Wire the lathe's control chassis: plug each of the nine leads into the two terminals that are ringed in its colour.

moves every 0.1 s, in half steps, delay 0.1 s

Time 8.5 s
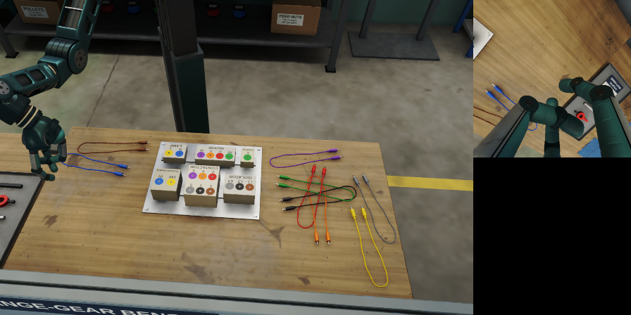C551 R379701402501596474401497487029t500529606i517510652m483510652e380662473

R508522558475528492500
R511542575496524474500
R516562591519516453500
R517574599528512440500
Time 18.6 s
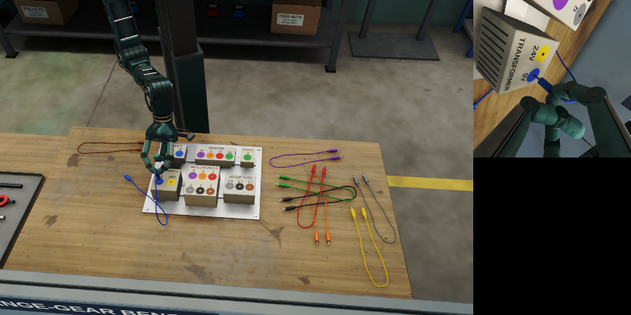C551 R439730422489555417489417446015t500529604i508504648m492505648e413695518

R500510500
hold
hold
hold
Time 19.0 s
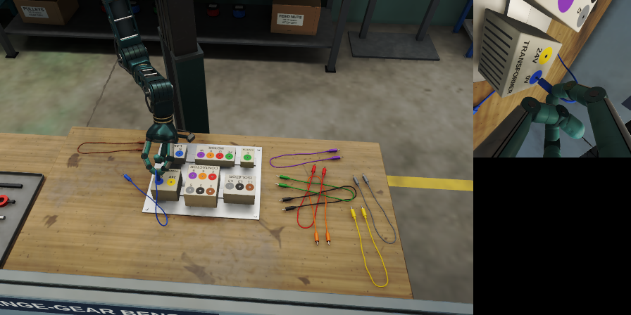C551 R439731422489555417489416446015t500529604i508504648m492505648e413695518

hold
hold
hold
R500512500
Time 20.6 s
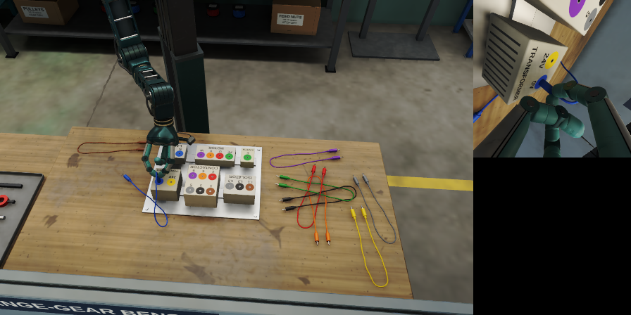C551 R439734422489554417489416447016t500529606i508505648m491505648e413695519

R500500502
R500496500
R500496500
hold
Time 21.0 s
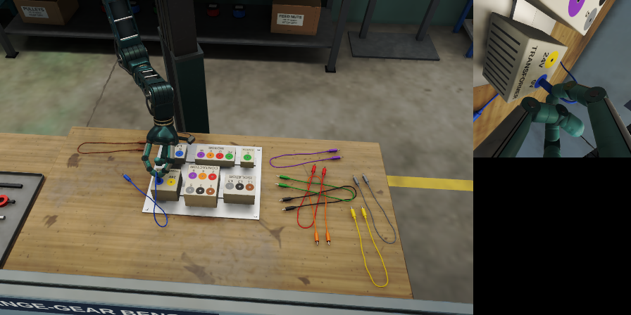C551 R439733422489555417489417446015t500529606i508504648m491505648e413695518

hold
Rt500500499i508505501m494504499
Ri509505499m491505499
Rt500500501i509505499m491505499
Rt500500501i510506502m491505502
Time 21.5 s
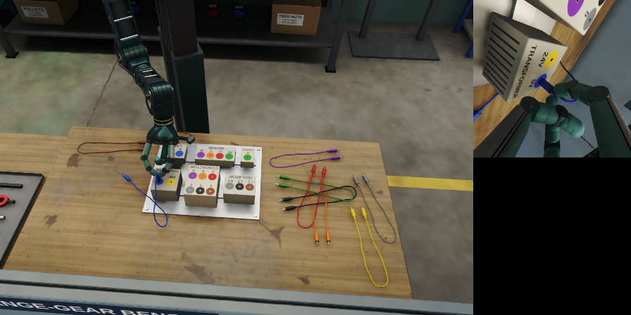C551 R439733422489555417489417446021t500529606i512507648m488507647e413695518

Ri504503504m496502504
Ri501500504m500500504
Rt500500498i498499503m502499503
Rm502499502
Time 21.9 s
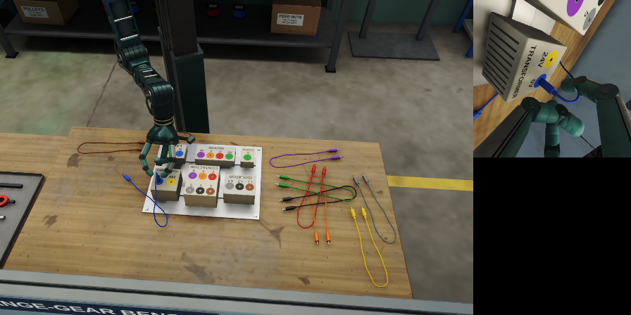C551 R439733422489555417489417446032t500529607i519511651m481511650e413695518

hold
Ri499499500
hold
Rt500500501
R500496504
R501482518t500500501
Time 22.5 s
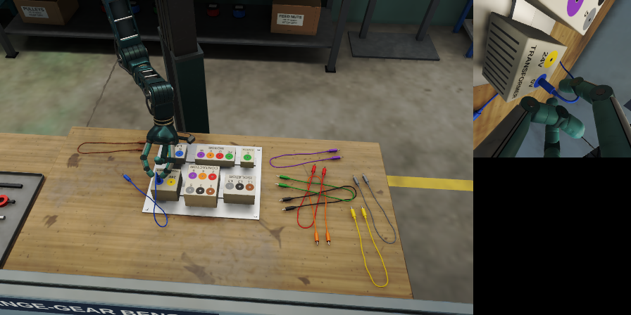C551 R439733423489555417489417446029t500529605i517510652m483510652e413695518

R504468534t500500501
R507460544
R507462542
R502476526
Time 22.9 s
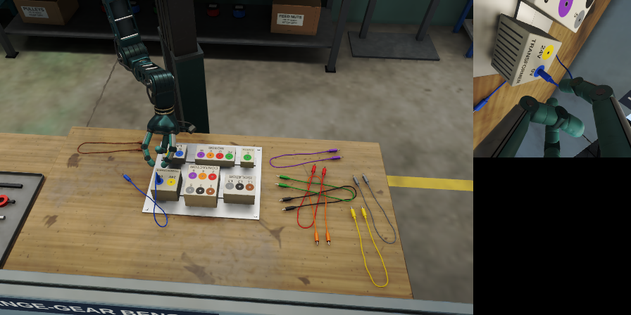C551 R440726430489555417489417446030t500529606i517510652m483510652e412696522

R501492510
hold
hold
R500498498
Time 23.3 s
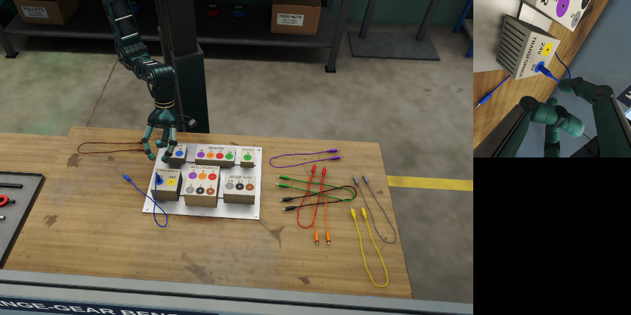C551 R440725432489555417489417446029t500529606i517510652m483510652e412697524

R500488500e500490498
R500474500e500472498
R500460500e500458500
R500454500e500454500
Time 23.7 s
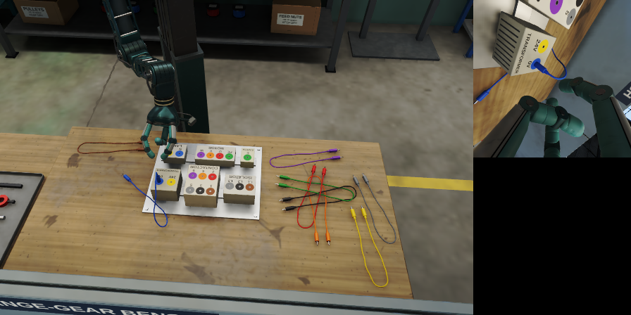C551 R440721432489555417489417446029t500529606i517510652m483510652e412694524

R500458500e500456500
R500470500e500468500
hold
hold
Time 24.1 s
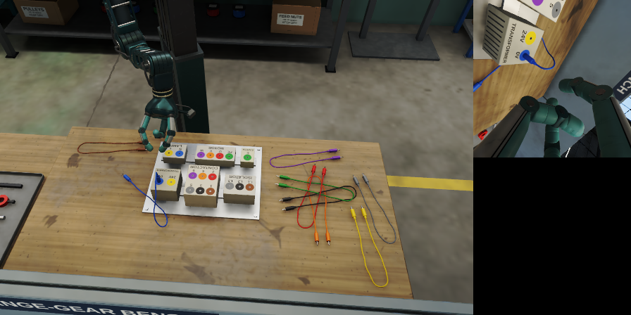C551 R441713432489555417489417446029t500529606i517510652m483510652e412685524

hold
hold
hold
B496500504
B487500515
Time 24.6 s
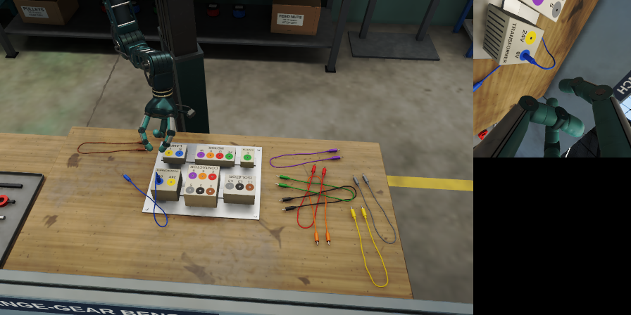C551 R440713432489555417489417446029t500529606i517510652m483510652e412685524

B475499529
B463499543
R512500505 B453498553
B445497562
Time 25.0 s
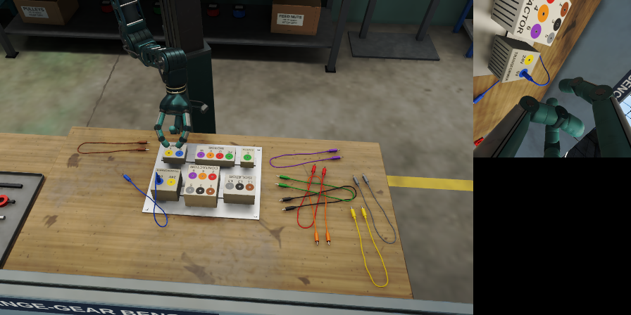C551 R456713437495556417493417445029t500529606i517510652m483510652e422685527

B438496570
R500498502500498500500 B434496574
B432495576
R500498502500500500500 B434495575
